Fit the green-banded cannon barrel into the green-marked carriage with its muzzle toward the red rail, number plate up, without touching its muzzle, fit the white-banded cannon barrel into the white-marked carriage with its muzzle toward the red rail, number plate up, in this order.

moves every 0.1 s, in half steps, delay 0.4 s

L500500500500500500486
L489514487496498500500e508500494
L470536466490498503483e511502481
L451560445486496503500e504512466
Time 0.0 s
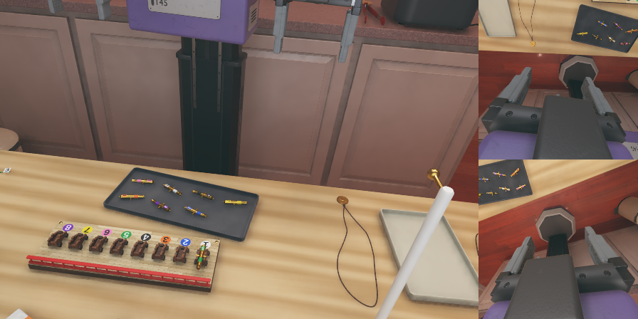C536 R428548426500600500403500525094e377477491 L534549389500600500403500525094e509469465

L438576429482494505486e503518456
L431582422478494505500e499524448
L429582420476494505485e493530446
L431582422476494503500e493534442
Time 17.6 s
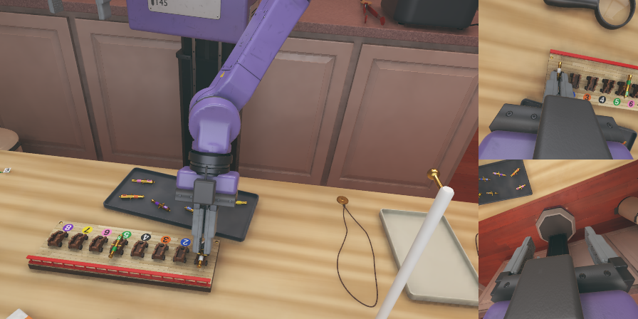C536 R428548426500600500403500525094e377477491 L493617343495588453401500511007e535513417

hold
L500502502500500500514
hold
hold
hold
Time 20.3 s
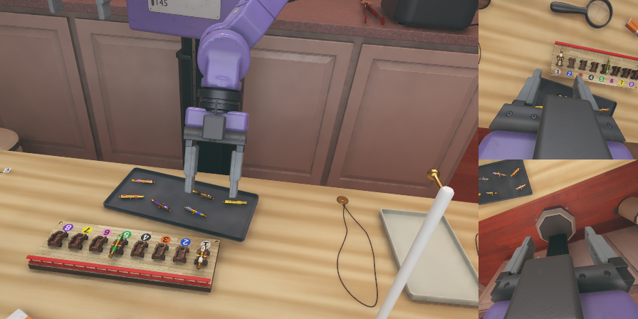C536 R428548426500600500403500525094e377477491 L496596354495588453401500511060e544495427

hold
hold
hold
hold
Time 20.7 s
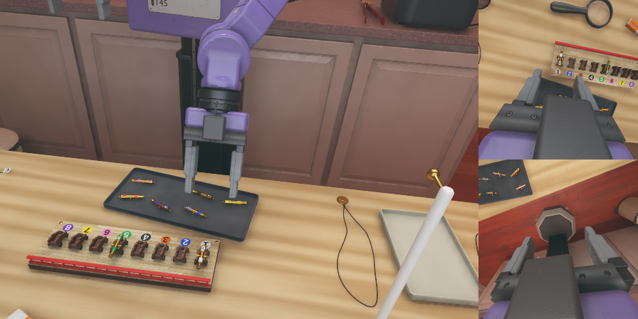C536 R428548426500600500403500525094e377477491 L496596354495588453401500511060e544495427

done
